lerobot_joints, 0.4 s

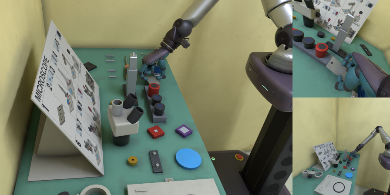R joints 70 56 45 113 17 4 -65, 492 -133 20, 0 23 -97, 99 12 3, 21, tips 16 21 107, 17 71 108, 6 44 64, -10 42 57, -22 42 51. Torso joints 647. Base. Camera 727 803 637, -19 -79 -59, -98 16 10
{"j1.pos": 69.9, "j2.pos": 55.8, "j3.pos": 45.3, "j4.pos": 112.9, "j5.pos": 17.0, "j6.pos": 4.3, "j7.pos": -65.2, "grip.pos": 22, "thumb_x.pos": 16.5, "thumb_y.pos": 21.4, "thumb_z.pos": 106.6, "index_x.pos": 16.8, "index_y.pos": 71.3, "index_z.pos": 107.9, "middle_x.pos": 6.4, "middle_y.pos": 44.5, "middle_z.pos": 64.0, "ring_x.pos": -10.3, "ring_y.pos": 42.5, "ring_z.pos": 56.8, "little_x.pos": -21.8, "little_y.pos": 41.9, "little_z.pos": 51.5, "t1.pos": 647.4, "forward.pos": 0.0, "left.pos": 0.0, "turn_left.pos": 0.0}

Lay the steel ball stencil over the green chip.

{"j1.pos": 70.9, "j2.pos": 49.4, "j3.pos": 45.4, "j4.pos": 113.1, "j5.pos": 18.2, "j6.pos": 8.7, "j7.pos": -63.6, "grip.pos": 7, "thumb_x.pos": 16.7, "thumb_y.pos": 27.2, "thumb_z.pos": 104.6, "index_x.pos": 17.8, "index_y.pos": 65.6, "index_z.pos": 105.5, "middle_x.pos": 6.4, "middle_y.pos": 44.4, "middle_z.pos": 63.5, "ring_x.pos": -10.3, "ring_y.pos": 42.9, "ring_z.pos": 56.1, "little_x.pos": -21.5, "little_y.pos": 42.0, "little_z.pos": 50.8, "t1.pos": 647.6, "forward.pos": -0.2, "left.pos": -0.1, "turn_left.pos": 0.0}
